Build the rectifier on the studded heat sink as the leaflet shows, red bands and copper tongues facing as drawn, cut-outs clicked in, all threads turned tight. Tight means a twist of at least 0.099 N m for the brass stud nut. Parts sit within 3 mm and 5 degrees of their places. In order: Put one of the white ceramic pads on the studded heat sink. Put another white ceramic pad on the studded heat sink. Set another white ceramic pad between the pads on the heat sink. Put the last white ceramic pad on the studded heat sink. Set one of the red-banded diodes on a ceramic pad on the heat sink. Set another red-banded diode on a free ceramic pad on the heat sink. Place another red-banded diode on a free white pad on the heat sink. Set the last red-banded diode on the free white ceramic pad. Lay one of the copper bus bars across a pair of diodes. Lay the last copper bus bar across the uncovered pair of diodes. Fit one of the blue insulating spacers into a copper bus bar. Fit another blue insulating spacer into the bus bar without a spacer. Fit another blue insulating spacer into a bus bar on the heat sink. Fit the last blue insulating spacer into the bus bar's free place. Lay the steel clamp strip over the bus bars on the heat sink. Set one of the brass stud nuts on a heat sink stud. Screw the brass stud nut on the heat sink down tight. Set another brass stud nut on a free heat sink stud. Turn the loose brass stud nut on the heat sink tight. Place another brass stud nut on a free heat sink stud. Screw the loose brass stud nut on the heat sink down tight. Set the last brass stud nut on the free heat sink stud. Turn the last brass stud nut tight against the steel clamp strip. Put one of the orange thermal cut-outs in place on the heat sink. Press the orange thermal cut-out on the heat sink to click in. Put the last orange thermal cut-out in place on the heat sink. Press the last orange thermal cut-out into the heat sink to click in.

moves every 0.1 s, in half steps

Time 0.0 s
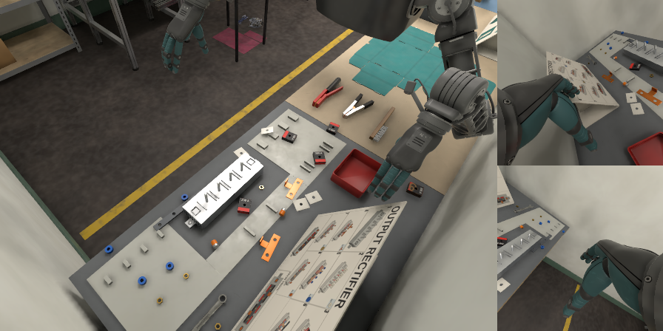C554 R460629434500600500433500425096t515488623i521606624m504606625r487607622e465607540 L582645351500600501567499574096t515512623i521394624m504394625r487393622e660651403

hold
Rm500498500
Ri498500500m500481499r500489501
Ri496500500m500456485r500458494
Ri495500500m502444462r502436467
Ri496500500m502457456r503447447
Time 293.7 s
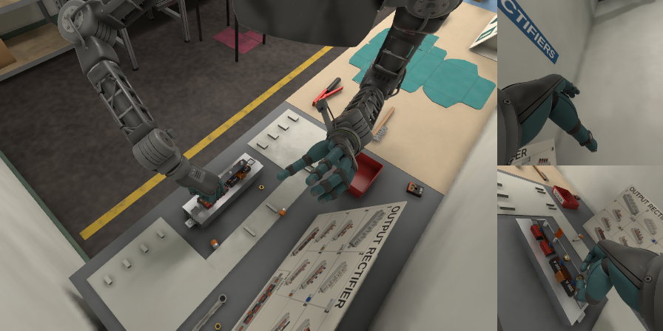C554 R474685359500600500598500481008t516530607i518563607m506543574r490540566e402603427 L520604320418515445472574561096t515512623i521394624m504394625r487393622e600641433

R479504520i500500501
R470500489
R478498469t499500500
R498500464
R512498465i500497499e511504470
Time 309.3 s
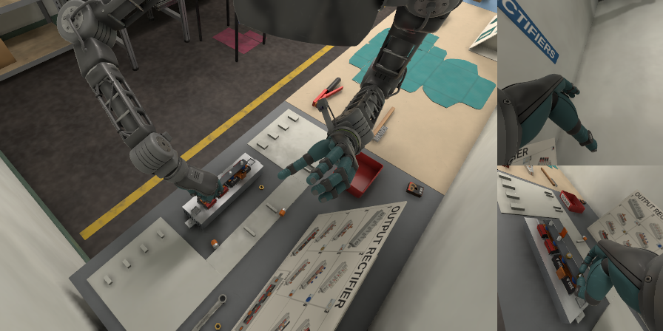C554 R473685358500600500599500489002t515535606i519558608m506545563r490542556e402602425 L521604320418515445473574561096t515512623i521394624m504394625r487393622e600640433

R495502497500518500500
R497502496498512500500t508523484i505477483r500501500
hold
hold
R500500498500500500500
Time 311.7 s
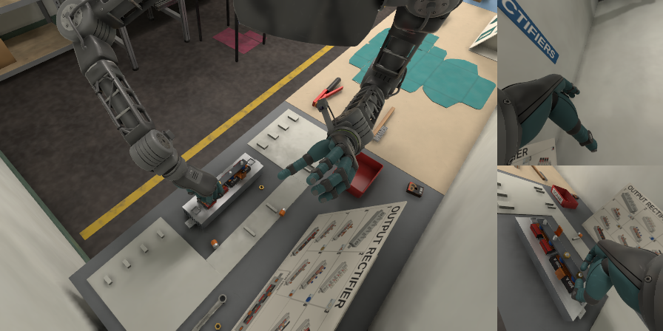C554 R473685357500600500598500479010t517529607i518565608m506543573r490540565e402602427 L521604320418515445472574561096t515512623i521394624m504394625r487393622e600640433

R500498500r500500501
hold
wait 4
R500484500
R500468500
R500460500
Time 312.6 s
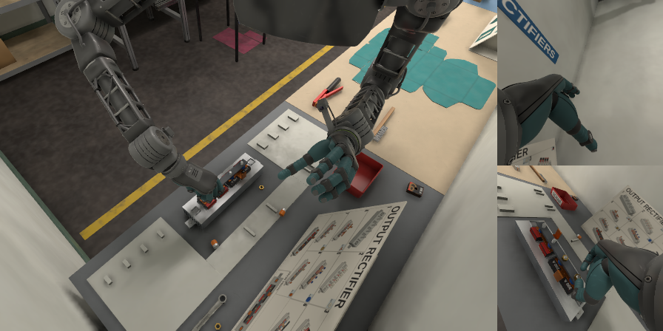C554 R473682357500600500598500479010t517529607i517565608m506543574r490540566e401600427 L521604320418515445472574561096t515512623i521394624m504394625r487393622e600640433

R500462500
R500476500
hold
hold
hold
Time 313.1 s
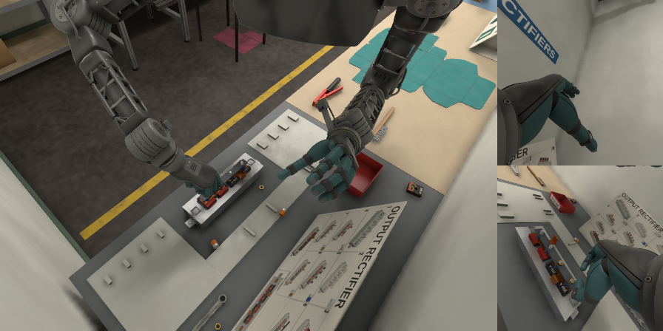C554 R473677357500600500598500479010t517529607i517565608m506543574r490540566e400598428 L521604320418515445472574561096t515512623i521394624m504394625r487393622e600640433

B498501505
B491504519
B483507537
B476511551
B473514558
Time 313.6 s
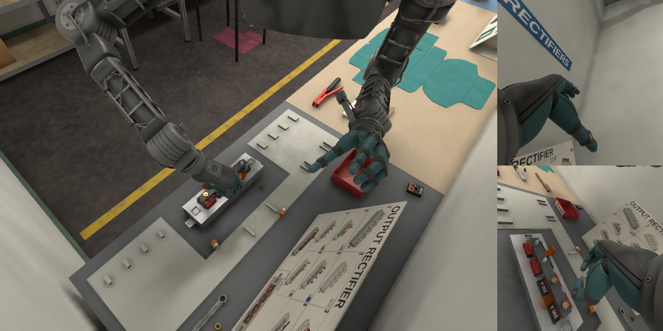C554 R488677357500600500600500491010t517529607i517565608m506543574r490540566e405598420 L540604326425515436465574558096t515512623i521394624m504394625r487393622e604640445

B474514558
B480513549
B488509532
B495503513
hold
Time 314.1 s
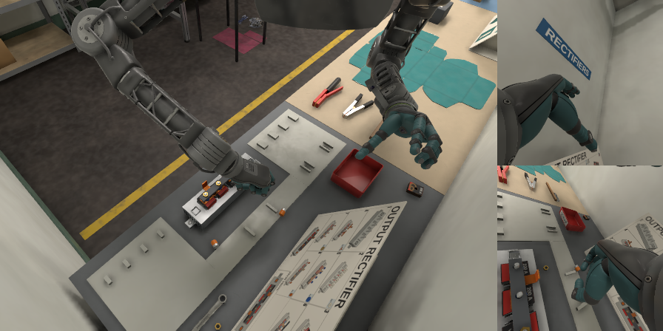C554 R506677359500600500600500504010t517529607i517565608m506543574r490540566e417598409 L561604334434515427458574553096t515512623i521394624m504394625r487393622e610640463

hold
hold
hold
hold
hold
hold
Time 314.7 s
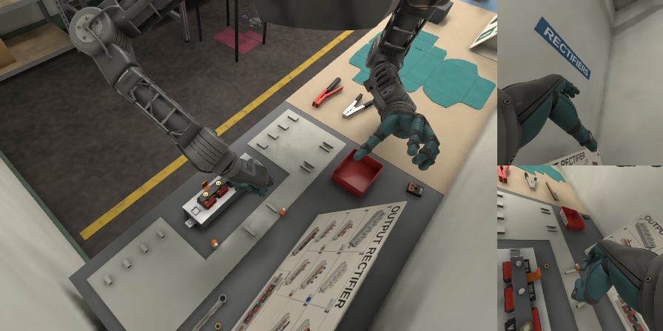C554 R505677358500600500600500503010t517529607i517565608m506543574r490540566e417598409 L560604334434515427459574553096t515512623i521394624m504394625r487393622e610640463

R505510507500494500500
R509520517500484500500t500498500i500502500
R515530526500474500500
R520536531500464500500
R523544537500454500500
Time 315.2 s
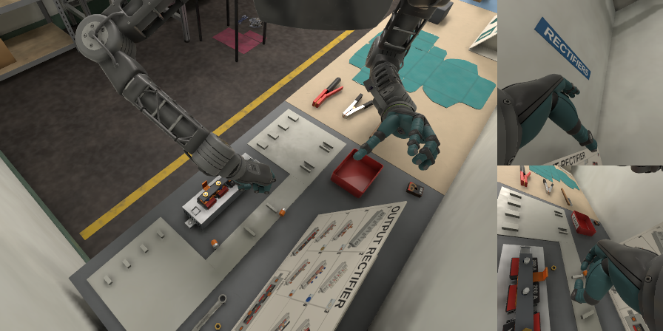C554 R508682363500600500598500521012t517528606i518566608m506543574r490540566e420602407 L560604334434515427458574553096t515512623i521394624m504394625r487393622e610640463

R523548541500446502500
R523546539500448502500
R522540533500454500500
R517534527500466500500
R512526522500476500500
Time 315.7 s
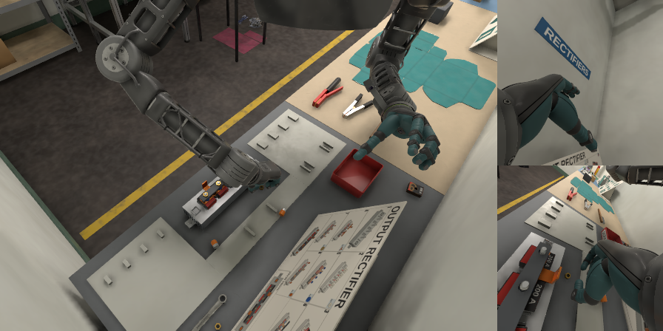C554 R514694373500600500580500561012t517528606i517567608m506543574r490540566e430609401 L560604334434515427458574553096t515512623i521394624m504394625r487393622e610640463

R507520515500486500500
R505514507500492500500
R503512504
R500510502
R500508500
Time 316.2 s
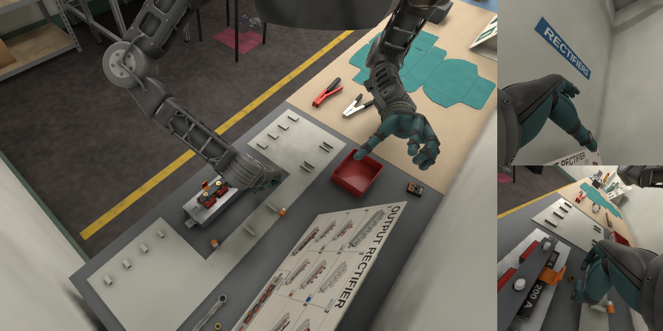C554 R515698375501600500575499566012t517528606i517567608m506543574r490540566e432612401 L560604334434515427459574553096t515512623i521394624m504394625r487393622e610640463

hold
R500500500
hold
hold
hold
hold
